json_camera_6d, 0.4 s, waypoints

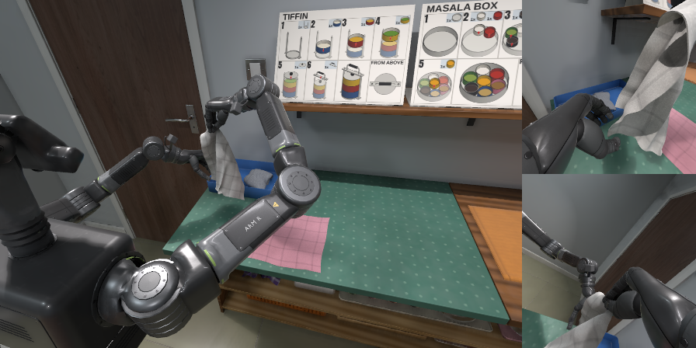R -154 -141 869, -34 67 66, -84 -53 11, 0, tips 10 46 123, 18 51 125, 3 55 129, -12 47 122, -27 49 109. L -181 -1 1021, 63 77 13, -53 54 -65, 36, tips 15 -22 124, 21 -72 125, 4 -73 125, -12 -72 121, -28 -75 109. Base. Camera 1509, -7 -83 -55
{"right": {"position": [-0.154, -0.141, 0.869], "rotation": [-0.422, 0.522, -0.741, -0.841, -0.531, 0.105], "gripper": 0.000, "thumb": [0.010, 0.046, 0.123], "index": [0.018, 0.051, 0.125], "middle": [0.003, 0.055, 0.129], "ring": [-0.012, 0.047, 0.122], "little": [-0.027, 0.049, 0.109]}, "left": {"position": [-0.181, -0.001, 1.021], "rotation": [0.569, -0.343, -0.748, -0.529, 0.544, -0.652], "gripper": 0.036, "thumb": [0.015, -0.022, 0.124], "index": [0.021, -0.072, 0.125], "middle": [0.004, -0.073, 0.125], "ring": [-0.012, -0.072, 0.121], "little": [-0.028, -0.075, 0.109]}, "base": [0.000, 0.000, 0.000]}

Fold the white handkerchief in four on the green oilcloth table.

{"right": {"position": [-0.155, -0.141, 0.869], "rotation": [-0.434, 0.520, -0.736, -0.836, -0.536, 0.114], "gripper": 0.000, "thumb": [0.018, 0.066, 0.114], "index": [0.020, 0.037, 0.120], "middle": [0.005, 0.041, 0.122], "ring": [-0.012, 0.047, 0.122], "little": [-0.027, 0.049, 0.109]}, "left": {"position": [-0.177, 0.002, 1.019], "rotation": [0.573, -0.345, -0.743, -0.528, 0.539, -0.657], "gripper": 0.036, "thumb": [0.015, -0.021, 0.124], "index": [0.021, -0.073, 0.125], "middle": [0.004, -0.073, 0.125], "ring": [-0.012, -0.073, 0.121], "little": [-0.028, -0.075, 0.110]}, "base": [0.000, 0.000, 0.000]}
